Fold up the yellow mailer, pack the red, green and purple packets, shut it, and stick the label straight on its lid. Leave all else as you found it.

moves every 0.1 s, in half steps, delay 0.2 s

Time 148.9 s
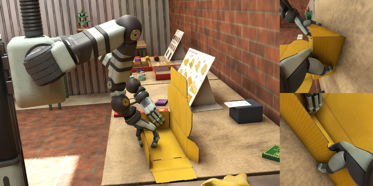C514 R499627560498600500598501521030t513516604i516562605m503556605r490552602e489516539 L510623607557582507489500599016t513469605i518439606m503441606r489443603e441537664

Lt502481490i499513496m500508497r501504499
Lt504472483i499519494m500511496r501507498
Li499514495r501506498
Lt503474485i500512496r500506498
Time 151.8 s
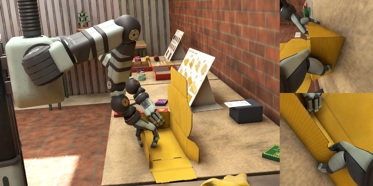C514 R498627560499600500598501521030t513517604i516563605m503556605r490552602e489516538 L511625607556582511485497599005t510466604i517449603m504448604r490448601e443538663

R492524500 Lr500501500
Lt504487496m500499501
Lt504488496i499500500
hold
Li500499500
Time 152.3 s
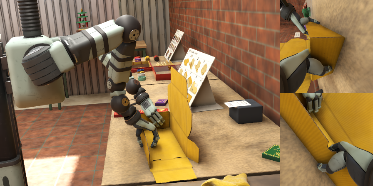C514 R498627560499600500598501521030t513517604i516563605m503556605r490552602e489516538 L511625607555583511485497599007t510467604i518449604m503448604r490448602e444538662

hold
L498540504t503488496
L498544504
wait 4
L498544507
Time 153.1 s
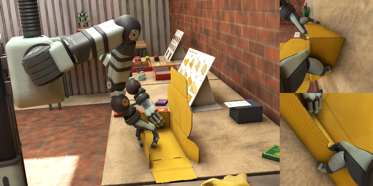C514 R498627560498600500598501521030t513517604i516563605m503556605r490552602e489516538 L511625606555583512485496599009t510469604i518448604m503447604r490449602e444538662

L498546507
hold
hold
R493526501
hold
hold
L506504500500500500500
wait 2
